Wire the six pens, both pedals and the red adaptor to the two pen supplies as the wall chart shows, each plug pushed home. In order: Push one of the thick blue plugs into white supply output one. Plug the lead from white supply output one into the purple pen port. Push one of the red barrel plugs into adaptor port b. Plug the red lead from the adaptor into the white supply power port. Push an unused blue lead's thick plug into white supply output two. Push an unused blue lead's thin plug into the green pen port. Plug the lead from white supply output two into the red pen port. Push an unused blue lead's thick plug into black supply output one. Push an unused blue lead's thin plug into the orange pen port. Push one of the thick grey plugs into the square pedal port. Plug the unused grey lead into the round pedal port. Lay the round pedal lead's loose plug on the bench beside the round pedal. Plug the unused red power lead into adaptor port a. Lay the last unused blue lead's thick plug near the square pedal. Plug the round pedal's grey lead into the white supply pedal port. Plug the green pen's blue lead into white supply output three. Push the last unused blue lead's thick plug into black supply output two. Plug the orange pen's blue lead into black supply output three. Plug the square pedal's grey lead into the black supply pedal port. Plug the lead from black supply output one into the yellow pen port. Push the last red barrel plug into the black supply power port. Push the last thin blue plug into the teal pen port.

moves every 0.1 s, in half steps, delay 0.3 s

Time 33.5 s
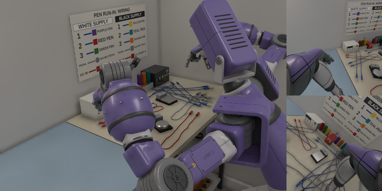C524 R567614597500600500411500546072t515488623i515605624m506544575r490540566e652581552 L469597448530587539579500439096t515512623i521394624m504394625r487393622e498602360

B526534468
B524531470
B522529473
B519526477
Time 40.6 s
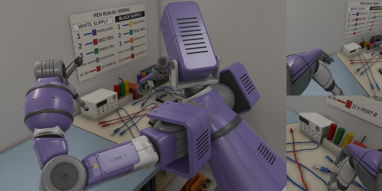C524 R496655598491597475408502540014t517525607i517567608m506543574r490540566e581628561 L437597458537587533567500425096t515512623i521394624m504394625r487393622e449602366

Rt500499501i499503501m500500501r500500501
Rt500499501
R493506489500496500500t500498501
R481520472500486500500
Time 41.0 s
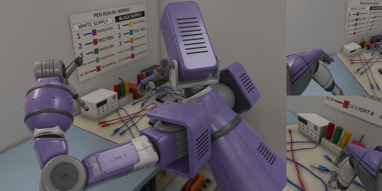C524 R496656600489596475408500539009t517529605i518563607m506544573r490540565e581628560 L437597458537587533567500425096t515512623i521394624m504394625r487393622e449602366

R478530466500482500500
R483532472500484500500
R490528483
R495526491500496500500
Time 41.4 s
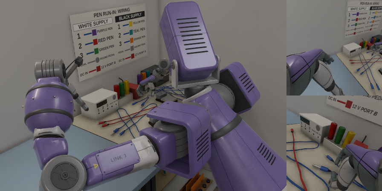C524 R494659596491596474406500534012t517527606i517566607m506543574r490540566e580630560 L437597458537587533567500425096t515512623i521394624m504394625r487393622e449602366

R497518494
hold
hold
hold
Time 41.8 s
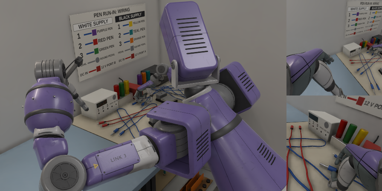C524 R492665593492596474404500528012t517527606i517566607m506543574r490540566e579632559 L437597458537587533567500425096t515512623i521394624m504394625r487393622e449602366

R500502500
R500504500
R500506500
R500506500
R500506500
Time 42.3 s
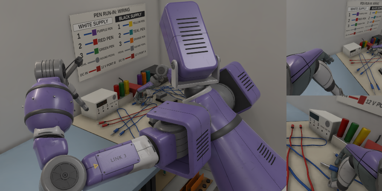C524 R492665592492596474404500528012t517527606i517566607m506543574r490540566e579633559 L437597458537587533567500425096t515512623i521394624m504394625r487393622e449602366

R500504500
R500504500
R500506500
R500508500
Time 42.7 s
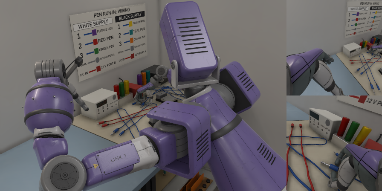C524 R492667592492596474404500528012t517527606i517566607m506543574r490540566e579633559 L437597458537587533567500425096t515512623i521394624m504394625r487393622e449602366

R500500500
hold
hold
hold
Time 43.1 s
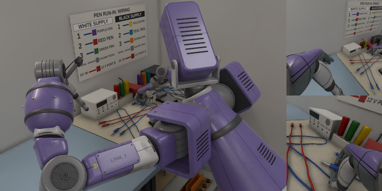C524 R492667593492596474404500528012t517527606i517566607m506543574r490540566e579633559 L438597458537587533567500425096t515512623i521394624m504394625r487393622e449602366

hold
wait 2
R498502502
hold
hold
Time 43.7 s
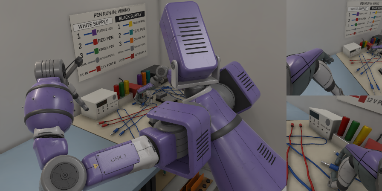C524 R492667592492596474404500528012t517527606i517566607m506543574r490540566e579633559 L437597458537587533567500425096t515512623i521394624m504394625r487393622e449602366

hold
Rt500502500i500498500
Rt500505500i501495500
hold
Rt500504500i501495500
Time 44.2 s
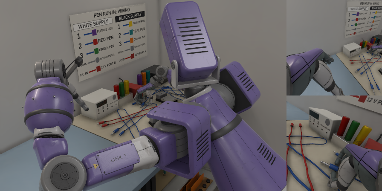C524 R492667593492596474404500528012t518527606i517566607m506543574r490540566e579633559 L437597458537587533567500425096t515512623i521394624m504394625r487393622e449602366

Ri500495500
Rt500502500i500495500
Rt499503500i500495500
Rt500502499i501498499
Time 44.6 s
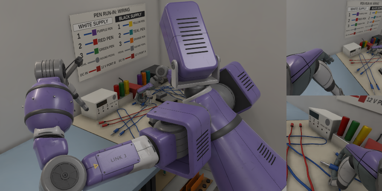C524 R492667593492596474404500528005t518531606i518560608m506543574r490540566e579633559 L437597458537587533567500425096t515512623i521394624m504394625r487393622e449602366

Rt501511494i502489494m500500498r500500498
R500504500t502519489i504482488m500500497r500500497
Rt502522487i504480486m500500497
Rm500500497r500500497
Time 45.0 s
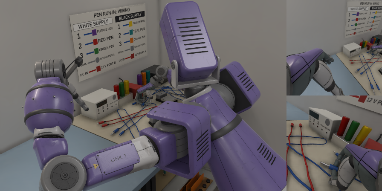C524 R492667593492596474404500528002t518533606i519557608m506543574r490540566e579633559 L437597458537587533567500425096t515512623i521394624m504394625r487393622e449602366

Rm500500497r500500497
Ri504480487m500500497
Rt503521488m500500497r500500497
hold
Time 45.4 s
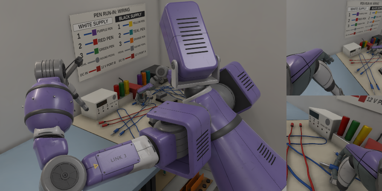C524 R492667593492596474404500528000t518535605i519556607m506543569r490540562e579633559 L437597458537587533567500425096t515512623i521394624m504394625r487393622e449602366

Rt503521487m500500497r500501497
hold
R500498500
R500488500i505479486m500501498r500501499
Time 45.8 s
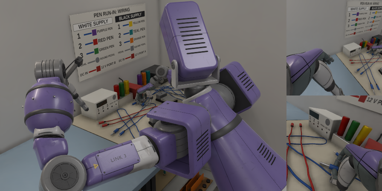C524 R492667593492596474404500528000t518535606i519556608m506544566r490541558e579633559 L437597458537587533567500425096t515512623i521394624m504394625r487393622e449602366

R498472500
R498458500500502500500
R495450491500510498500i505479485m500501499r500501499
R487446473498526498500
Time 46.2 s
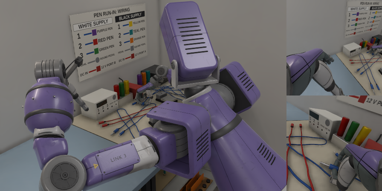C524 R492665593492596474404500528000t518535606i519556608m506544563r490542557e579632559 L437597459537587533567500425096t515512623i521394624m504394625r487393622e449602366

R479450458498538496500
R476458450498544496500
R474468447496546496500
R474476449496546496500
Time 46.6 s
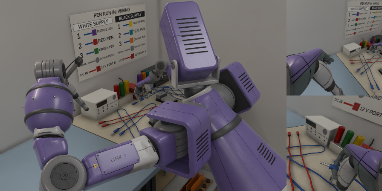C524 R489654588490596474410502543001t518535606i519556608m506545562r490543556e581629560 L437597459537587533567500425096t515512623i521394624m504394625r487393622e449602366

R474480451496546496500
R474484451496548496500
R474488453496548496500
R472492453494546497500
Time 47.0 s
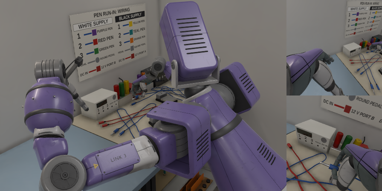C524 R484648577484596477429505571001t518535606i519556608m506545562r490543556e578629560 L437597459537587533567500425096t515512623i521394624m504394625r487393622e449602366

R472494453494548499500
R472498453494548499500
R472500453496548498500e432504490
R473504455496546496500e430500488
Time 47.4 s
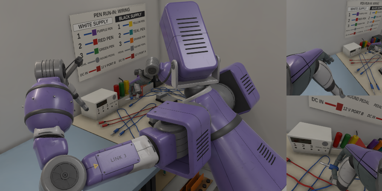C524 R478646568478595479457510590001t517535606i519556608m506545562r490543556e568631560 L437597458537587533567500425096t515512623i521394624m504394625r487393622e449602366

R471504455494546499500e432490488
R470508453494546499500e434480490
R471512455494548501500e436474487
R469516455494548501500e440462489
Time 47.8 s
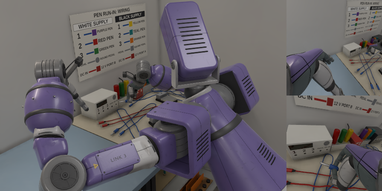C524 R472647558473595484490513599001t517535606i519556608m506545562r490543556e554631557 L437597459537587533567500425096t515512623i521394624m504394625r487393622e449602366

R467520456494546501500e440448489
R463524458494548501500e438446485
R459526460496548502500e435458475
R453528463496548502500e429472464
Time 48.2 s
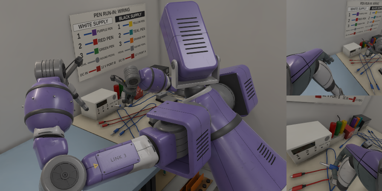C524 R466650549468594491523517596001t517535606i519556608m506545562r490543556e542623555 L437597459537587533567500425096t515512623i521394624m504394625r487393622e449602366

R449530476496544502500e433482460
R446532500496538502500e443482462
R452524520496528502500e458486469
R461514527
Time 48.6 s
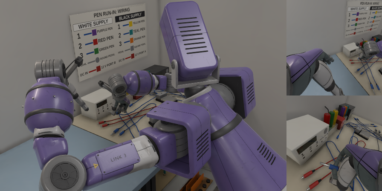C524 R456656542465594499553520582001t517535606i519556608m506545562r490543556e527617548 L437597458537587533567500425096t515512623i521394624m504394625r487393622e449602366

R472506519
R487502510500500502500
R496500502
hold
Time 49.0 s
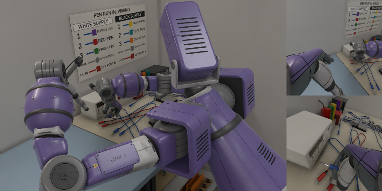C524 R448660546465594502563522574001t517535606i519556608m506545562r490543556e521615543 L437597459537587533567500425096t515512623i521394624m504394625r487393622e449602366

hold
hold
hold
hold
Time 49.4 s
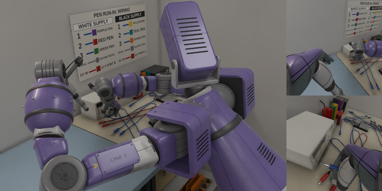C524 R447660547464593502563523574001t517535606i519556608m506545562r490543556e521615543 L437597459537587533567500425096t515512623i521394624m504394625r487393622e449602366

hold
hold
hold
R498500500500502498500
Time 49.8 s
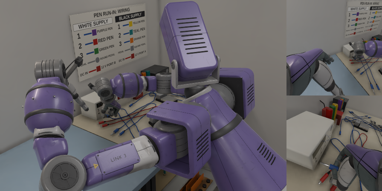C524 R447660547464593502563523574001t517535606i519556608m506545562r490543556e521615543 L437597458537587533567500425096t515512623i521394624m504394625r487393622e449602366

R494498503498502496500
R492498503498502496500
R492498503498504496500
R493500505
R491500507
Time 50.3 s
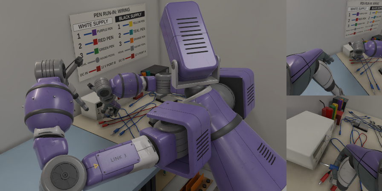C524 R446660547465594502564522574001t517535606i519556608m506545562r490543556e519614541 L437597458537587533567500425096t515512623i521394624m504394625r487393622e449602366

R491500507
R491498505
R491500507
R491500507
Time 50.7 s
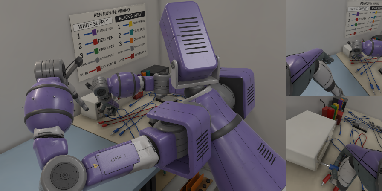C524 R445660548467594502566522572001t517535606i519556608m506545562r490543556e517614539 L437597458537587533567500425096t515512623i521394624m504394625r487393622e449602366

R491500507
R491500507
R491500507
R491500507
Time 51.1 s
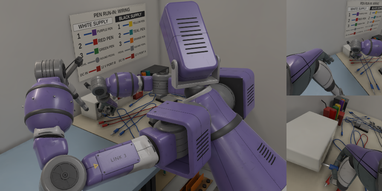C524 R443660550467594502566522572001t517535606i519556608m506545562r490543556e516613538 L437597459537587533567500425096t515512623i521394624m504394625r487393622e449602366

R489500507
R489500507
R489500507
R489500509
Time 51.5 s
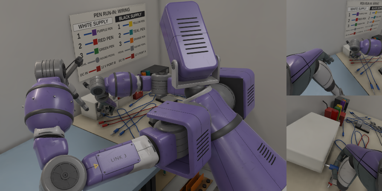C524 R441660551467594502566522572001t517535606i519556608m506545562r490543556e514613537 L438597458537587533567500425096t515512623i521394624m504394625r487393622e449602366

R487500510
R485500510
R485500512
R485500510
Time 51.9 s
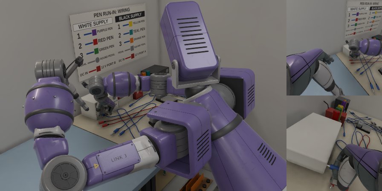C524 R440660552467594502566522572001t516535605i518556608m506545562r490543556e513612535 L438596458537587533567500425096t515512623i521394624m504394625r487393622e449602366

R485500510
R485498512
hold
hold
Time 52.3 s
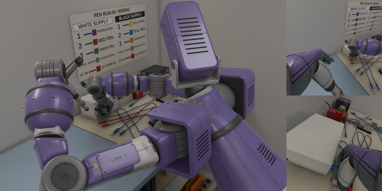C524 R438660553467594502566522572001t516535605i518557608m506545562r490543556e512612533 L438596458537587533567500425096t515512623i521394624m504394625r487393622e449602366

hold
R495500505t504512494i503487493
R500498500t500501500i500498500
R502498500t500499500i500500499
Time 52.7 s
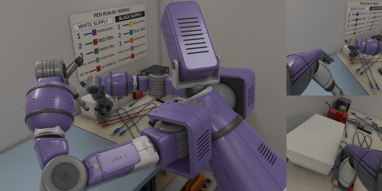C524 R438660554467594502566522572000t514536605i518557608m506545562r490543556e511612533 L438596458537587533567500425096t515512623i521394624m504394625r487393622e449602366

Rt500498499i500500499
Rt500498499i500501499
R500496500t500497499i500501499
R500488502t501492502i499509499m500499504r500499503
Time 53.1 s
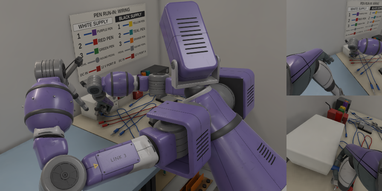C524 R438659554466594502565522572003t514534606i518559609m506545562r490543556e512612534 L437597459537587533567500425096t515512623i521394624m504394625r487393622e449602366

R504478502500498500500t501487501i498515498m500499506r500498506
R517466494500494498500t501484503i498517499m500500506r500497507e517482522
R535456486500486498500t500484509i498516507m500500506r500499506e535480542
R551454486500470496500t500486515i498515516m500499505r500500504e555476560
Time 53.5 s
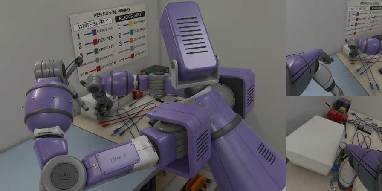C524 R438657554467594502565522573015t514526606i517568608m506544566r490542559e512611534 L437597458537587533567500425096t515512623i521394624m504394625r487393622e449602366

R561454491501454494500t502488515i499509516m500499504r500500503e570464568
R567466502503446492500t503494509m500500503e580454567
R564476513501446490500t501497503i500502503e581460557
R561484521501446490500t500499501i500502501m500500501e580478549
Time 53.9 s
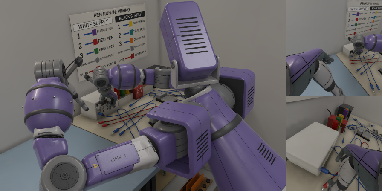C524 R448648551469595496550520584045t515506621i514589622m506544573r490540565e523605546 L437597458537587533567500425096t515512623i521394624m504394625r487393622e449602366

R557488526503446492500t498499500e582486543
R552494530505446493500
R548496533505446495500
R544500535505446495500
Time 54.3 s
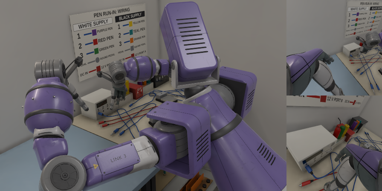C524 R461644555478597488515515598049t516503625i514591625m506544574r490540566e540600556 L437597459537587533567500425096t515512623i521394624m504394625r487393622e449602366

R543500537505446495500
R541502540505448495500
R541504543508446497500
R538508546508446497500
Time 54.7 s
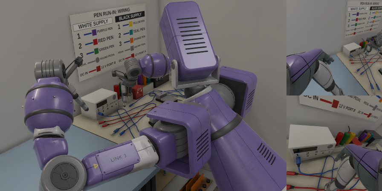C524 R470644562486598486477511597049t515503624i514591626m506544574r490540566e556600562 L437597459537587533567500425096t515512623i521394624m504394625r487393622e449602366

R536510548508446499500
R534512548508446499500
R535514554508446501500
R531516561506446501500
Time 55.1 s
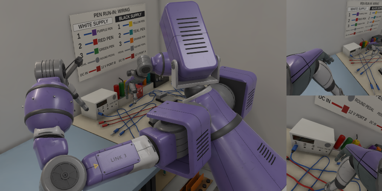C524 R478645571494599487443507582049t515503624i514591626m506544574r490540566e571603564 L437597458537587533567500425096t515512623i521394624m504394625r487393622e449602366

R528522565506448501500
R526524565508454503500
R525526558506466503500
R519526542504480502500
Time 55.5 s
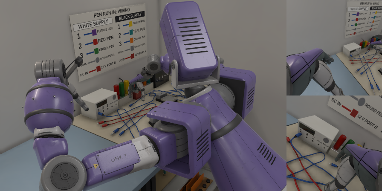C524 R485649584497600491416503554049t515503624i514591626m506544574r490540566e581606564 L437597458537587533567500425096t515512623i521394624m504394625r487393622e449602366

R511526525502492500500
R503518512500498500500
hold
hold
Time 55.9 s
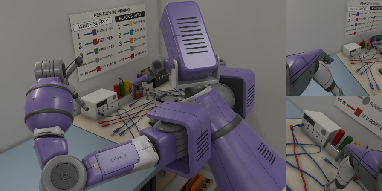C524 R489654593498600493408500539049t515503624i514591626m506544574r490540566e583608564 L437597459537587533567500425096t515512623i521394624m504394625r487393622e449602366

hold
R485500492493506491500
R470500485484512482500e442486505
R459500481479514478500
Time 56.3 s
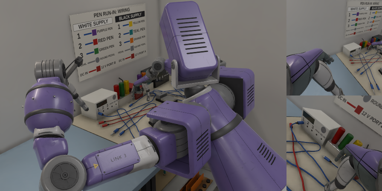C524 R489655593497600493408500539049t515503624i514591626m506544574r490540566e583609564 L437597458537587533567500425096t515512623i521394624m504394625r487393622e449602366

R464502484482514480500
R472510485486512484500
R481516490491508489500
R489520493
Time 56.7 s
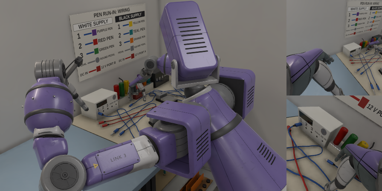C524 R482655590509598480413518546049t515503624i514591626m506544574r490540566e570606564 L437597458537587533567500425096t515512623i521394624m504394625r487393622e449602366

R498520496
R509514493
R521504489
R526500485
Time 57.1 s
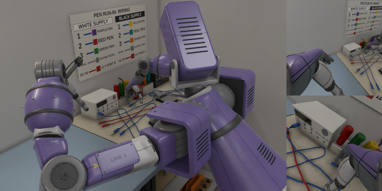C524 R480659588514596476416524548049t515503624i514591626m506544574r490540566e565607564 L437597459537587533567500425096t515512623i521394624m504394625r487393622e449602366

R523498487
R507496495
R493488505
R483474510
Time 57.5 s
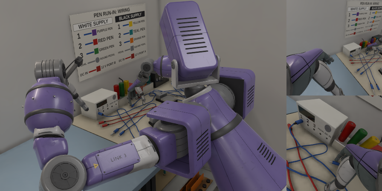C524 R485659585513596476416524548049t515503624i514591626m506544574r490540566e571608564 L438597458537587533567500425096t515512623i521394624m504394625r487393622e449602366

R485460508
R491448505
R495444505e490472499
R496462502
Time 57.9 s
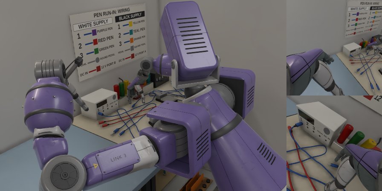C524 R482654586513596476416524548049t515503624i514591626m506544574r490540566e568606564 L437597458537587533567500425096t515512623i521394624m504394625r487393622e449602366

R498486500
hold
R500500500
R502500502t500501499i500498498
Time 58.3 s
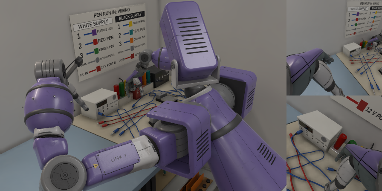C524 R481647587513596476416524548049t515503624i514591626m506544574r490540566e566602564 L437597458537587533567500425096t515512623i521394624m504394625r487393622e449602366

R505506507502500504500t501505494i501493490
R510512513505500505500t501511486i501488483
R514516514507500507500t500511484i501490485
R514514514509500507500t500510488i501491492
R514516516509500507500t501511494i501490498
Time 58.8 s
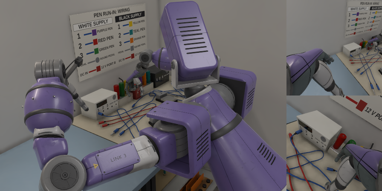C524 R482648588512597478415521548038t516510618i515581616m506544574r490540566e568603564 L437597458537587533567500425096t515512623i521394624m504394625r487393622e449602366

R514516516509498509500t501509498i501489500
R512516517509498509500t502509500i501495500
R514514516509500509500t500502500i500498499
R512514515509500509500t500504498i501492496m500500498r500500498
